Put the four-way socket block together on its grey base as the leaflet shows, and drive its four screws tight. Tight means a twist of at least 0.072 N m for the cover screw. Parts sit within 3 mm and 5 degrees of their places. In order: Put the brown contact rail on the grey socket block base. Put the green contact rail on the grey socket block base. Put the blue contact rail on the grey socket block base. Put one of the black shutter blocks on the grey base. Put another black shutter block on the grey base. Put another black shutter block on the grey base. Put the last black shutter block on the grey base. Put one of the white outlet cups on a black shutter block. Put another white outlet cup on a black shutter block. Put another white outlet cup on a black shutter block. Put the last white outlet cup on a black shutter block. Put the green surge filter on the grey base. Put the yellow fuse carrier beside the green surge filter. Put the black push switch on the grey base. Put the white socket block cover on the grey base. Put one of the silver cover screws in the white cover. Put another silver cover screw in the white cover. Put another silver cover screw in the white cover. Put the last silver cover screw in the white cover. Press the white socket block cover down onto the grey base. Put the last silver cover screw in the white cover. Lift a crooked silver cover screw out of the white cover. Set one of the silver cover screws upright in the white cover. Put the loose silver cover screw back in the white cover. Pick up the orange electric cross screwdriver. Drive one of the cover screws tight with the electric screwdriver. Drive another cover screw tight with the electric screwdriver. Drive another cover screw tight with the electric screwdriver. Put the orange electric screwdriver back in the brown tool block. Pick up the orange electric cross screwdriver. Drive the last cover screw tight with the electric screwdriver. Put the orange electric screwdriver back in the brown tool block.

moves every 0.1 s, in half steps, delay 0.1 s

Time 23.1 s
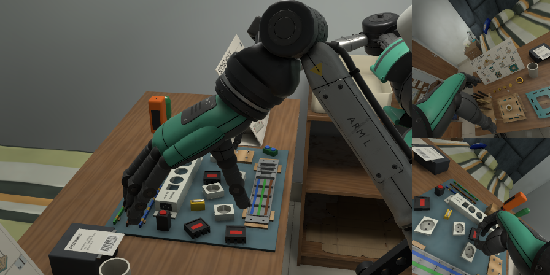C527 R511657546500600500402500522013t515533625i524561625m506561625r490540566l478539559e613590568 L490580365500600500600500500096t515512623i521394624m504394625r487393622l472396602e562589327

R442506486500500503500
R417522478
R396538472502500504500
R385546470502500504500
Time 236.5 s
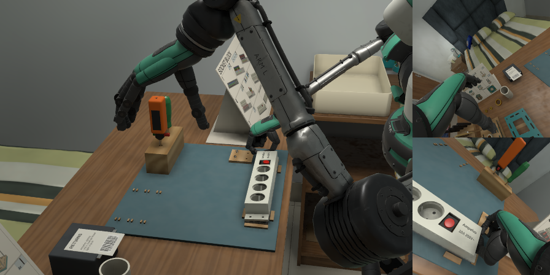C527 R538686581500600500402500522000t518535607i519554608m507544568r490541560l478540554e634598595 L480580420500600500598500479096t515512623i521394624m504394625r487393622l472396602e542590367

hold
hold
hold
hold
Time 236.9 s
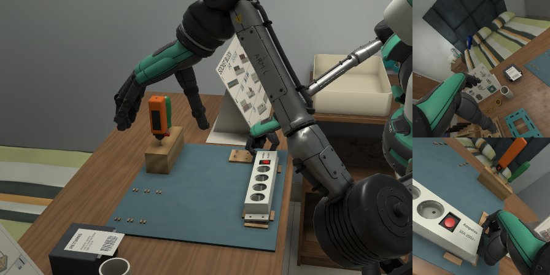C527 R537687581499600500402499522000t518535606i519554608m507544568r490541560l478540554e633598595 L480580420500600500598500479096t515512623i521394624m504394625r487393622l472396602e542590367

hold
Rt501502500
Rt501503499i500497498m500500499
Rr499501499
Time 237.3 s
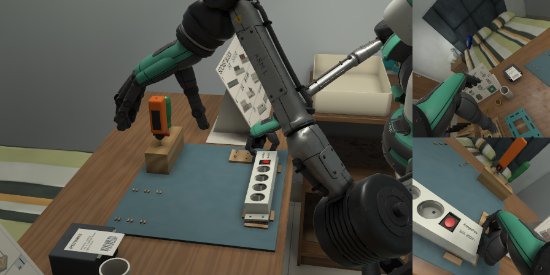C527 R537687581499600500402499522000t518535606i519554608m507544568r490541560l478540554e633598595 L480580420500600500598500479096t515512623i521394624m504394625r487393622l472396602e542590367

R503500500
R503496500t501503500m500500499l501501499
R500494500
Rt500502499i500498499
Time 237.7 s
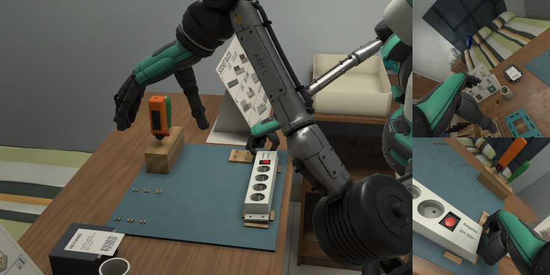C527 R538687581500600500403500522000t518535607i519554608m507544567r490542559l479541554e634598595 L480580420500600500598500479096t515512623i521394624m504394625r487393622l472396602e542590367

R497498500m500500501l500500501
R497502503r500500501l500499501
R497504503
R500508500
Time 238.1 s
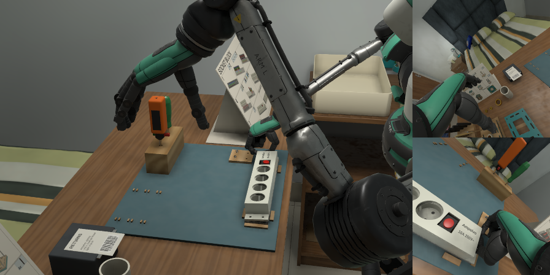C527 R537686581499600500402499522000t518535606i519554608m507544567r490542560l478540554e633598595 L480579420500600500598500479096t515512623i521394624m504394625r487393622l472396602e542590367

hold
hold
hold
hold
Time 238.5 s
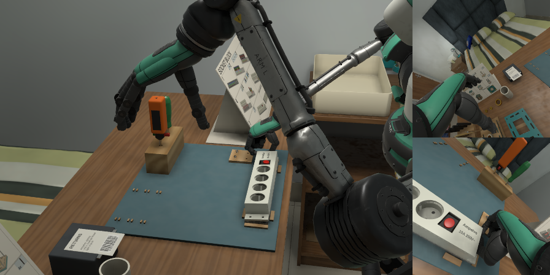C527 R537687581499600500402499522000t518535606i519554608m507544567r490542560l478540555e633598595 L480579420500600500598500478096t515512623i521394624m504394625r487393622l472396602e541590367

R501498502
R501494502t501503500i501497499
Rt501503499m500500499r500500499
R500496500l501501499
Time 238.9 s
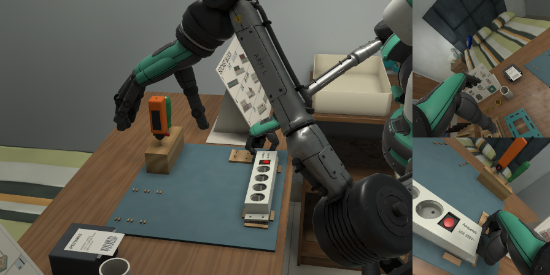C527 R537687581499600500402499522000t518535606i519554608m507544567r490542560l478540555e633598595 L480580421500600500598500479096t515512623i521394624m504394625r487393622l472396602e542590367

R504498499t500504498i500497498
R506500498
R506504498i500497499
R502508499
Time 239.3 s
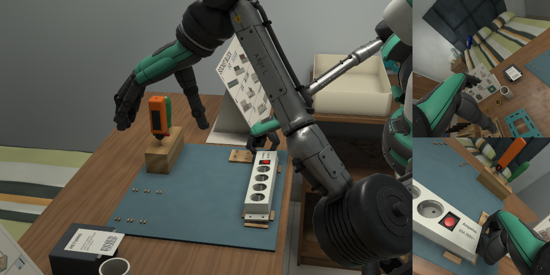C527 R538686581499600500402499522000t518536606i519553607m507544567r490542559l479541554e634598595 L480580420500600500598500479096t515512623i521394624m504394625r487393622l472396602e542590367

Rt500503499i500498500
R500502500t500502499m500500501
Rr500500501l500499501
Rt500503498
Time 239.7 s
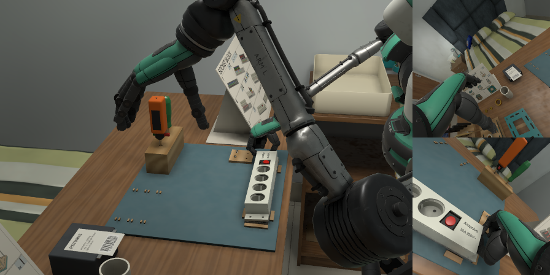C527 R538687581499600500402499522000t518535607i519553608m507544567r490542559l479541554e633598595 L480580420500600500598500479096t515512623i521394624m504394625r487393622l472396602e542590367

hold
hold
hold
hold
R500504500
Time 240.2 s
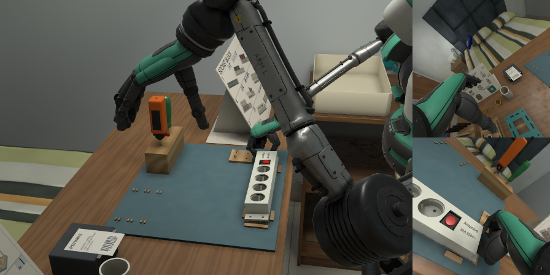C527 R538687581499600500402499522000t518535607i519553608m507544567r490542560l478540555e634598595 L480580420500600500598500479096t515512623i521394624m504394625r487393622l472396602e542590367

R500506500
R498508501
R497506503
R497504505
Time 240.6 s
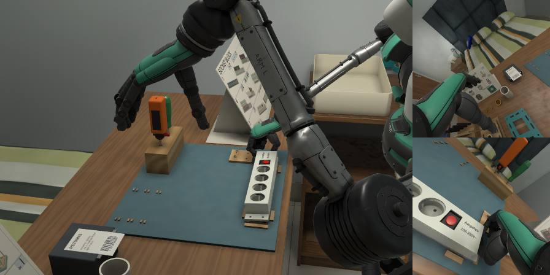C527 R538688580499600500402499522000t518535607i519552607m507544567r490542560l478540555e633598595 L480579420500600500598500479096t515512623i521394624m504394625r487393622l472396602e542590367

R499502506
hold
R500502500
Rt500505497r500500499l500501499
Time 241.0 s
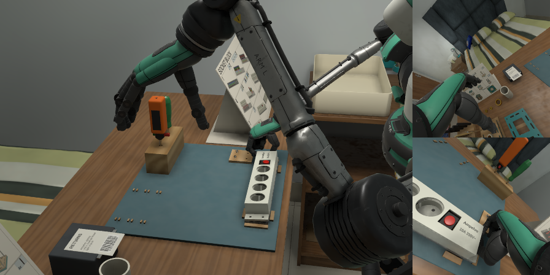C527 R537688581499600500402499522000t518534607i519552607m507544567r490542560l478540555e633598595 L480580420500600500598500479096t515512623i521394624m504394625r487393622l472396602e542590367

Rm500500499
hold
hold
hold
hold
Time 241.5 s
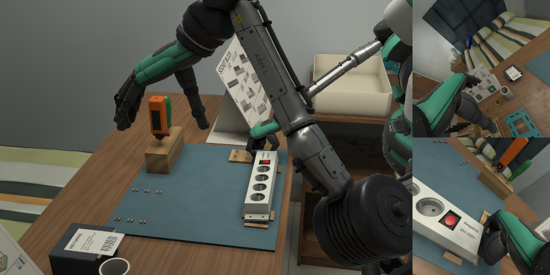C527 R537688581499600500402499522000t518534607i519552607m507544566r490542559l478541554e633598595 L480580420500600500598500479096t515512623i521394624m504394625r487393622l472396602e542590367

Rt500503498
Rt500499500i500499500
Ri500501500
Rt500498500i500502500
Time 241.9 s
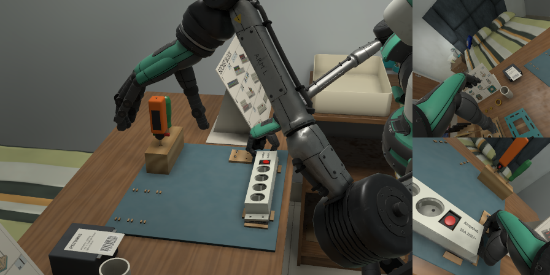C527 R537688581499600500402499522000t518534607i519552607m507544566r490542559l478541554e633598595 L480580420500600500598500479096t515512623i521394624m504394625r487393622l472396602e542590367

Rt500498499i499504500
Rt500497500i499504500
Rt500496500i499504500
hold
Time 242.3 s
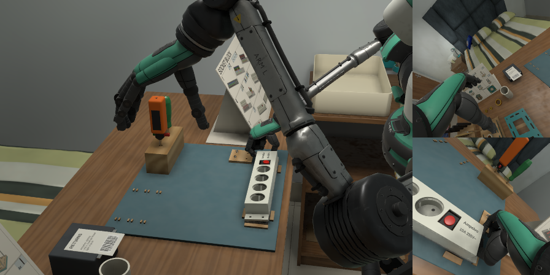C527 R537689581500600500402499522003t518531606i519555607m507544566r490542559l478541554e633598595 L480580421500600500598500479096t515512623i521394624m504394625r487393622l472396602e541590367

R498494501t500494500i499507500m500500502r500500502l500500502
R497484503500498500500i499507501m500500505r500499504l501498503
R486480511500490500500t499497500m499500506r500499505l501499504
R471486524500482500500t500502500m499500505r500499503l501499503
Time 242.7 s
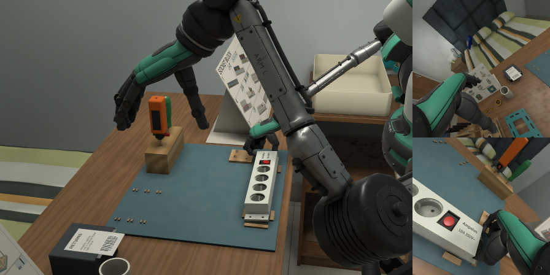C527 R537687581500600500402500522012t518525607i518562607m507543569r490541562l478540556e633598595 L480580421500600500598500479096t515512623i521394624m504394625r487393622l472396602e541590367

R454494538500472500500t500504499r500500502
R441498548500466500500t500504500r500500502l500500501
R437500549500464500500l500500501
R443500544500468500500m500500501
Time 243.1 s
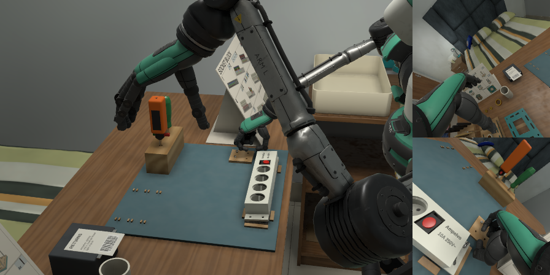C527 R529686588500600500400500505010t518528606i518565608m506543573r490541565l479539559e628599595 L480579420500600500598500479096t515512623i521394624m504394625r487393622l472396602e542590367

R457504533500474500500
R473508520500482503500
R485510510501490502500
hold
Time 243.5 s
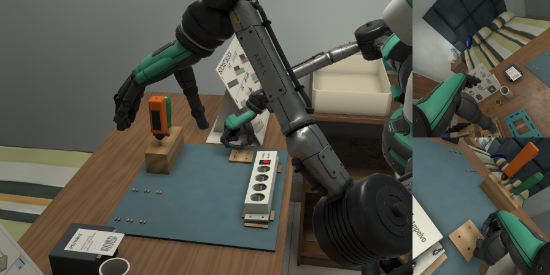C527 R520687596500600500401500486009t517530607i518565608m506543574r490541566l479539559e619602595 L480580421500600500598500479096t515512623i521394624m504394625r487393622l472396602e542590367

hold
hold
hold
R501506502
R501512502499500498500
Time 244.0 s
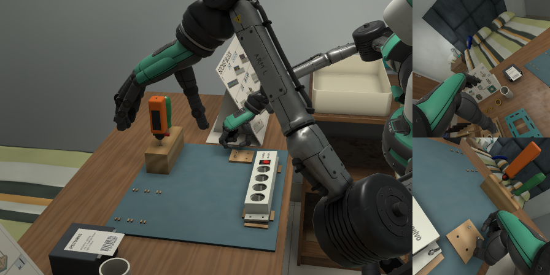C527 R519687596500600500401500485009t517530607i518565608m506543574r490540566l479539559e618603595 L480580420500600500598500479096t515512623i521394624m504394625r487393622l472396602e542590367

R500518500
R499516498
hold
R500502500
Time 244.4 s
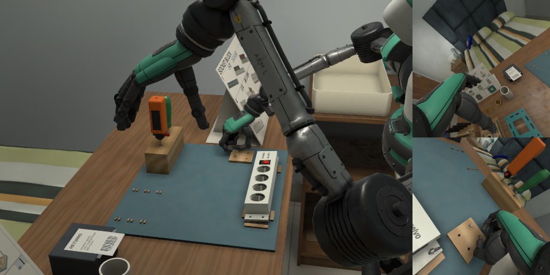C527 R519690596500600500401500485009t517530607i518565608m506543574r490540566l479539559e616604595 L480580421500600500598500479096t515512623i521394624m504394625r487393622l472396602e542590367

hold
Rt500504500i500495500
hold
Rt500504500i501495500
Ri501495500
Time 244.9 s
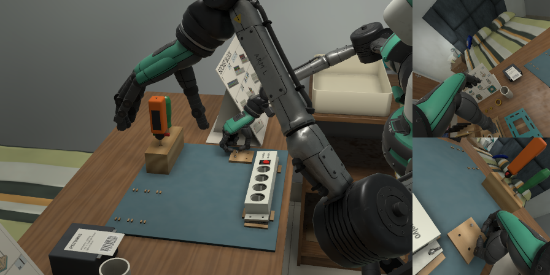C527 R519691596500600500401500485005t517532607i518561608m506543574r490540566l479539559e616604595 L480580421500600500598500479096t515512623i521394624m504394625r487393622l472396602e542590367

Rt500502500i501495500
Rt500502500i500495500
Rt500503500i500495500
Ri500495500
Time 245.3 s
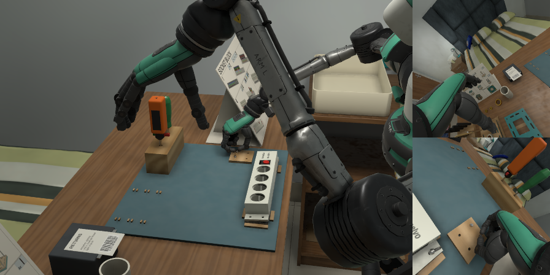C527 R519691596500600500401500485000t517535607i519556608m506543574r490540566l479539559e616604595 L480580420500600500598500479096t515512623i521394624m504394625r487393622l472396602e542590367

Rt500500498i500498498r500500499
Rt501501497i501497497m500500497r500500497l500500498
Rl501500497
Rt501504499i501496499m500500497r500500497
